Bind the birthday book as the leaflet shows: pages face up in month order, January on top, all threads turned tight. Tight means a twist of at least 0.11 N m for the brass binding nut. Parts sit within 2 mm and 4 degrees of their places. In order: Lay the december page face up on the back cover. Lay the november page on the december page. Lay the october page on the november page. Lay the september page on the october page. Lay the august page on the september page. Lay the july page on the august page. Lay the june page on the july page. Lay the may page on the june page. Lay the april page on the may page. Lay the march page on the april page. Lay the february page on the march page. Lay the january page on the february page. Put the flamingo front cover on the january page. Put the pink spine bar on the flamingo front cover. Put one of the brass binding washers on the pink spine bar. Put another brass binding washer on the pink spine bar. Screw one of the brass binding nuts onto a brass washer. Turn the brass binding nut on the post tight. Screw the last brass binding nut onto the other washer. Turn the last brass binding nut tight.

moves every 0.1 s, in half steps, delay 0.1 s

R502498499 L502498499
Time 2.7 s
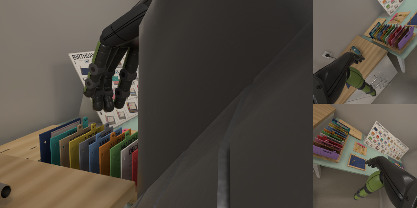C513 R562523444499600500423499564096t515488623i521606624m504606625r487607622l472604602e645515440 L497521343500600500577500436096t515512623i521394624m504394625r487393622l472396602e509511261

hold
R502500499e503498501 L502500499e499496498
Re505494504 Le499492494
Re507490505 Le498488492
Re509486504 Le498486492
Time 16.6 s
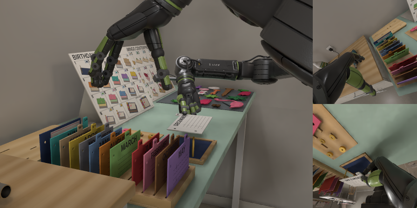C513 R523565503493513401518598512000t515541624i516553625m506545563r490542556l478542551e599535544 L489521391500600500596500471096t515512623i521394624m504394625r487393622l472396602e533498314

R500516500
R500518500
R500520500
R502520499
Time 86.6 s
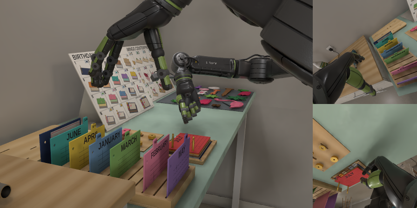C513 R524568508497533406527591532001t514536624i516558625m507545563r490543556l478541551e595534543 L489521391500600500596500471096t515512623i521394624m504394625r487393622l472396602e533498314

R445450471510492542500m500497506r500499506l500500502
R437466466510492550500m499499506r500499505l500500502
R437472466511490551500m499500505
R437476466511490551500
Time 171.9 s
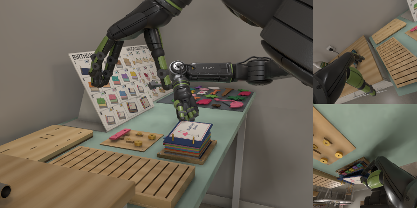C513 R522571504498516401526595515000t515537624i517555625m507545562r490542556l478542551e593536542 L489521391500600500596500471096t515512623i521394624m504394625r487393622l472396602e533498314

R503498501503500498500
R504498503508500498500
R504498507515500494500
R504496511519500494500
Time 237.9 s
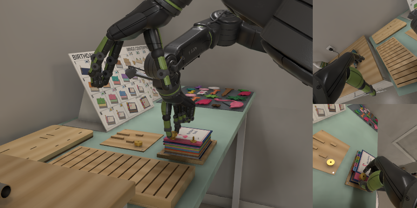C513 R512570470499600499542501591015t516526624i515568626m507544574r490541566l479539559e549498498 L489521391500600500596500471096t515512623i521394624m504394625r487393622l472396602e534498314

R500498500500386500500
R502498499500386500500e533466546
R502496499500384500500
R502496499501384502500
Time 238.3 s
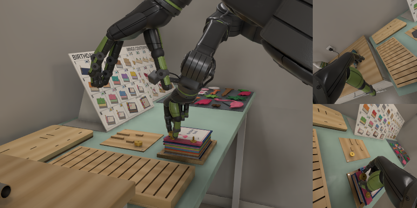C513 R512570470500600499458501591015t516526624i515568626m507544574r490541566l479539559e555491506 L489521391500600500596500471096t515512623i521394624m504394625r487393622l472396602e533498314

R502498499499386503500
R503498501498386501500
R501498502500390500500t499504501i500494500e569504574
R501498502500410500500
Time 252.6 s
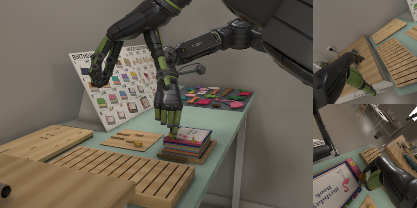C513 R512570470499600499505499400010t516529625i516562625m507545563r490543556l478542551e570502529 L489521391500600500596500471096t515512623i521394624m504394625r487393622l472396602e534498314

Rt500499500i500501500
Rt500497500i500503500
Rt500497500i500504500
hold
Rm500500501r500499501l500500501
Rt500501500i500501500m500499505r500498504l500499504
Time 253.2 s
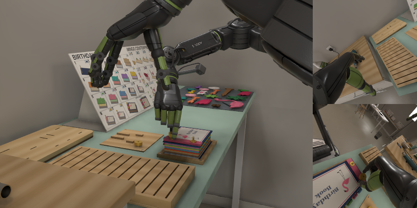C513 R512570469499600499505499400016t516525625i516566626m507545563r490543556l478542551e570502529 L489521391500600500596500471096t515512623i521394624m504394625r487393622l472396602e534498314

R503498501500496500500m500498507r500499503l501497504
R503498501500478500500t499501500i499501500m500499507r500498506l500499504
R501498502500454500500m500500505r500499504
R501498502503424501500m500501504r500500504l500500502
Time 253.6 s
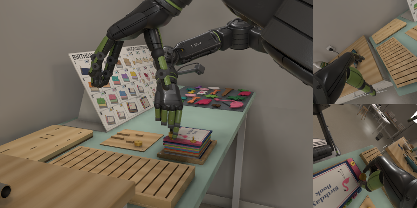C513 R512570469499600499512499401015t516525625i516568626m507543570r490541560l478539555e569503528 L489521391500600500596500471096t515512623i521394624m504394625r487393622l472396602e534498314

R503498501501400502500m500500502r500500502
R503498501500390500500m500500502r500500502l500500502
R503500501502388499500r500500502l500500502e441504412
R503498501503388501500r500500502
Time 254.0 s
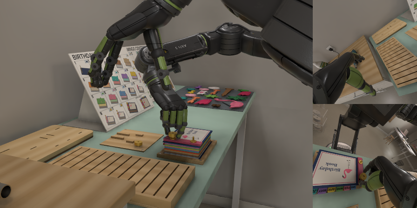C513 R512570470498600499572500431015t515526625i515568626m507543573r490541564l478540557e557507515 L489521391500600500596500471096t515512623i521394624m504394625r487393622l472396602e534498314

R504496503501388502500l501500501
R502498503503388501500l501500501
R502498503503386501500
R502498503503386501500
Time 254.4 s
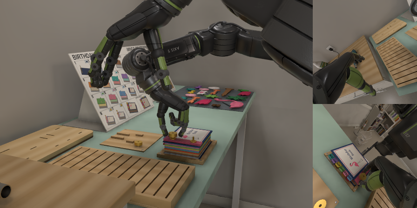C513 R512570470499600498600501507015t515526625i515568626m507543574r490541566l479540559e549506501 L489521391500600500596500471096t515512623i521394624m504394625r487393622l472396602e534498313

R500498504503386501500
R501498502501388502500e504466495
R501496502501388502500
R501496502501388502500
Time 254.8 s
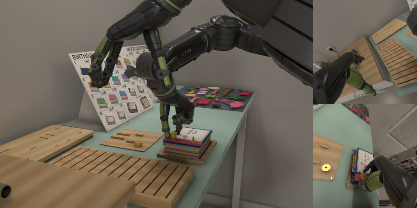C513 R512570470499600499560502580015t515526625i515568626m507543574r490541566l479540559e549500498 L489521391500600500596500471096t515512623i521394624m504394625r487393622l472396602e533498314

R500498500500394500500
R502498499500414500500
R502498499500436500500t500506500i500494500
R503498501500466500500
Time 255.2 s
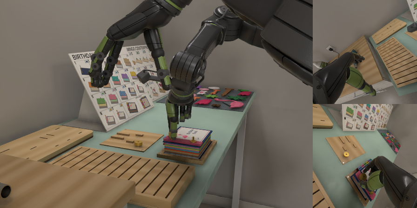C513 R512570470500600499488501599015t515526625i515568626m507543574r490541566l479540559e553494504 L489521391500600500596500471096t515512623i521394624m504394625r487393622l472396602e533498314

Rt500506500i500494500
Rt500503499i500498499
Rt500507498i501493498r500500499
Rt501511497i502489497m500500497r500500497l500500498
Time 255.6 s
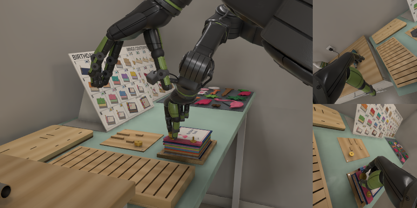C513 R512570470500600499473501596010t515529625i515564626m507543574r490541566l479540559e555493506 L489521391500600500596500471096t515512623i521394624m504394625r487393622l472396602e534498314

R501498502500504500500t501513496i502487496
R501498502500518500500m500500497r500500497l501500497
R503498501500538500500m500500497r500500497
R504498503500562500500i502489497m500500497l501501498e483510470
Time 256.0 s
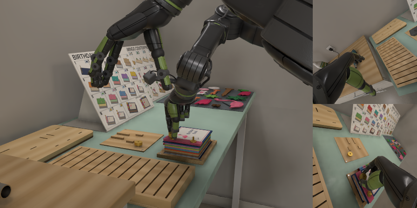C513 R512570470500600499482501598008t515529624i515562625m507543571r490541563l479540557e554493505 L489521391500600500596500471096t515512623i521394624m504394625r487393622l472396602e533498314

R504498503500576500500m500500497r500500497l500500498
R504498503500568500500m500500497l500500498
R504498503500550500500m500500497r500500497l500500498
R504498503500526500500
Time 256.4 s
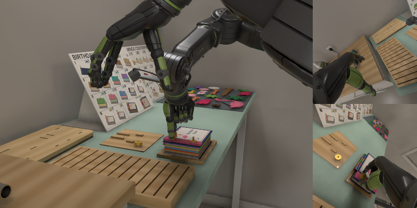C513 R512570470499600499531501595008t514529624i516562625m507543567r490540560l479540554e551497499 L489521390500600500596500472096t515512623i521394624m504394625r487393622l472396602e534498314

Rt503513497m500500497r500501498l500501498
hold
hold
Rm500501499r499501499l500501499
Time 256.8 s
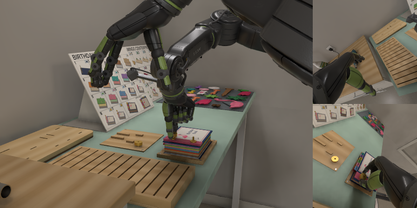C513 R512570470500600499538501593009t515529625i516562625m507543564r491541557l479541552e550498499 L489521391500600500596500471096t515512623i521394624m504394625r487393622l472396602e533498314

hold
hold
Rr500501499
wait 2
R504498503500520500500t503519494i502484495
R504498503500540500500t504522493i503482493
R504500503500552500500
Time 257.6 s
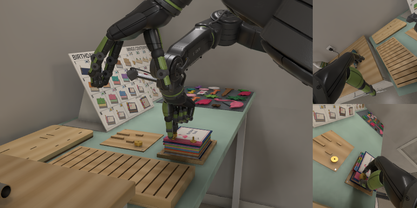C513 R512570470500600499543501590009t515529625i516562625m507544563r490543556l478542551e550498498 L489521391500600500596500471096t515512623i521394624m504394625r487393622l472396602e533498314

R503500501500560500500
R503498501500564500500
R504498503500564500500
R504500503500564500500
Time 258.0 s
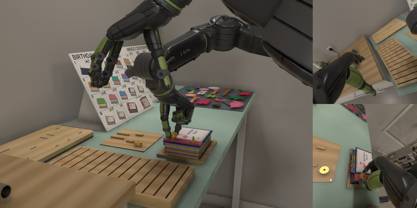C513 R512570470499600499577501564008t515530625i517562625m507544563r490543556l478542551e548502497 L489521391500600500596500471096t515512623i521394624m504394625r487393622l472396602e533498314

R504498503498562501500
R503498501498562501500
R503500501500564500500
R503498501500564500500t506522493
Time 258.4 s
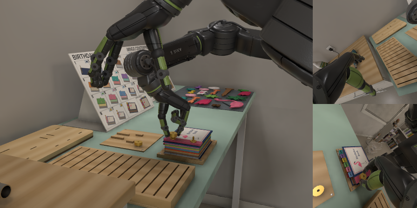C513 R512570470499600499596501527008t514530625i517562625m507544563r490543556l478542551e549506500 L489521391500600500596500471096t515512623i521394624m504394625r487393622l472396602e533498314

R504498500500562500500
R504498500498564501500e514502533
R503498498498560501500t510522493
R503498501500478500500
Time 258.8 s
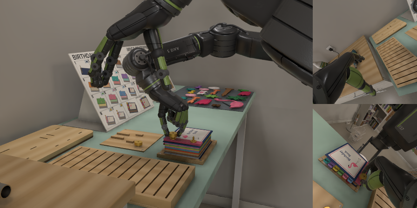C513 R512570470499600500597501474008t511530624i518561625m507544563r490543556l478542551e551507506 L489521391500600500596500471096t515512623i521394624m504394625r487393622l472396602e534498314

Rt513522493
hold
hold
hold
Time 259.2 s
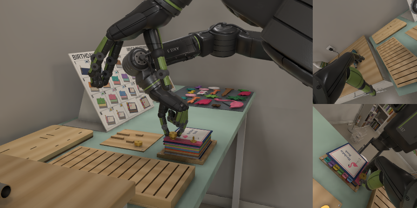C513 R512570470499600500599501483008t515530625i518562625m507544563r490543556l478542551e550507504 L489521390500600500596500471096t515512623i521394624m504394625r487393622l472396602e534498313

R502498503500508500500t509524491i501481493
R504498503500518500500t509525491i501480493
R504498503500520500500
R503498501500520500500
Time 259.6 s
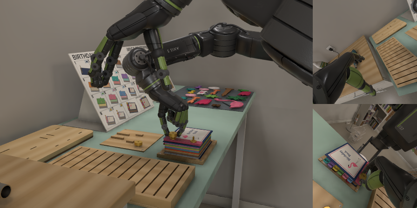C513 R512570470499600500597501478008t515530625i516562625m507544563r490543556l478542551e551507505 L489521391500600500596500471096t515512623i521394624m504394625r487393622l472396602e534498314

R503498501500500500500
hold
hold
hold
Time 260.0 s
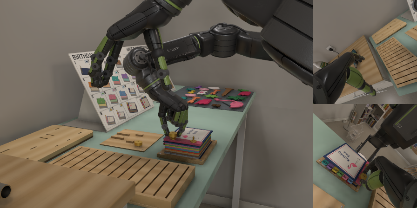C513 R512570470499600500597501475008t514530624i516562625m507544563r490543556l478542551e551507505 L489521391500600500596500471096t515512623i521394624m504394625r487393622l472396602e534498314

Rt512525491
Rt512524491i503481493
Rt506512497i501491497
Rt499500500i499500500
Rt499498500i499502500
Rt500496500i499504500
Rt501496500i500504500
hold
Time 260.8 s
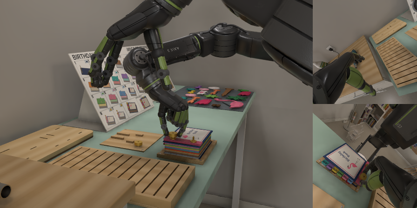C513 R512570470499600500597501475012t512527625i515564626m507544563r490543556l478542551e551507505 L489521391500600500596500471096t515512623i521394624m504394625r487393622l472396602e534498314

Rt501499500m500499504r500500503l500498502
Rt501501500m500499506r500499504l501497503
R504488503m499500507r500498507l501498505
R504474503t501501500m499500506
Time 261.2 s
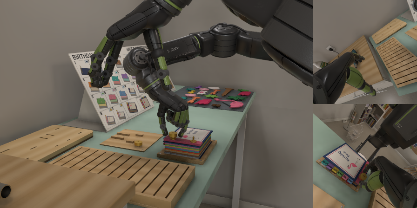C513 R512570470499600500597501474016t514525625i515568626m507543566r490542558l478540553e551507505 L489521391500600500596500471096t515512623i521394624m504394625r487393622l472396602e534498314

R499462503500490500500m499500505r500500503
R496456505500476500500r500500502l500500502
R491466508500460500500t501496500i500504500m500500502r500500502
R486484512501442502500l500500502
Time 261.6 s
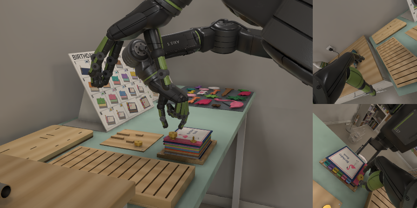C513 R512563471499600500598501483015t515525625i515568626m506543573r490541564l479539557e551504504 L489521391500600500596500471096t515512623i521394624m504394625r487393622l472396602e534498314

R485494513501432502500r500500502l500500502e487476457
R485496513500428500500e492472461
R483494514500426500500
R483496514500426500500
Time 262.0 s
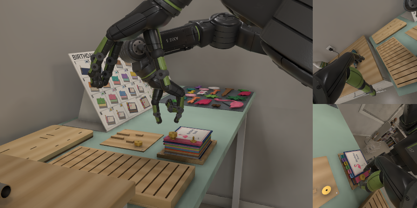C513 R508561473499600500597501523021t515522625i516572626m506543574r490541566l478539559e549500496 L489521391500600500596500471096t515512623i521394624m504394625r487393622l472396602e534498314

R483496514501426502500
R483496514501426502500
R483496514500424500500
R483496514500424500500
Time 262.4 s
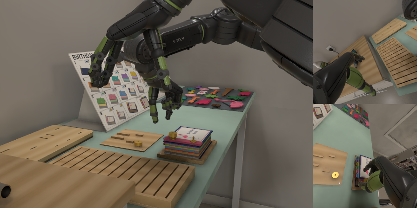C513 R504561476499600499564501576021t515522625i516572626m506543574r490541566l478539559e549496495 L489521391500600500596500471096t515512623i521394624m504394625r487393622l472396602e533498314

R483498514501426502500
R483500514501426502500
R485502513500426500500
R485504513500426500500e522482536
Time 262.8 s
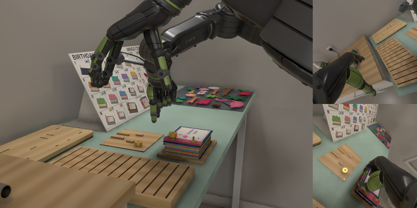C513 R500560479499600499520501598021t515522625i516572626m506543574r490541566l478539559e552492500 L489521391500600500596500471096t515512623i521394624m504394625r487393622l472396602e533498314

R485506513500426500500e526492545
R484504512501426502500e529500552
R485506513499426503500
R485506513498426501500
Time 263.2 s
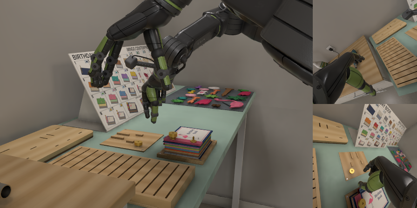C513 R495562482499600500458500591021t515522625i516572626m506543574r490541566l478539559e558490510 L489521391500600500596500471096t515512623i521394624m504394625r487393622l472396602e534498314

R485506513500426500500
R485506513500426500500
R485508513500428500500
R485512513499430503500
